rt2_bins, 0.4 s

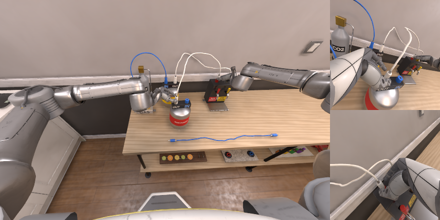R 833 -448 233, 74 43 -52, 51 -86 0, 16, tips 15 28 134, 16 74 135, 7 46 78, -11 43 71. L 620 -86 242, 9 -85 -53, -100 -9 -2, 15, tips 15 -29 134, 16 -73 135, 7 -46 76, -11 -45 68. Base. Camera 137 -6 664, 68 -4 -74, -5 -100 0

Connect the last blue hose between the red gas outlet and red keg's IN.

0 102 122 130 104 137 141 217 128 128 128 128 128 128 128 129 129 128 128 129 119 152 125 145 131 132 216 128 129 129 128 128 128 128 128 129 128 129 129 128 128 128
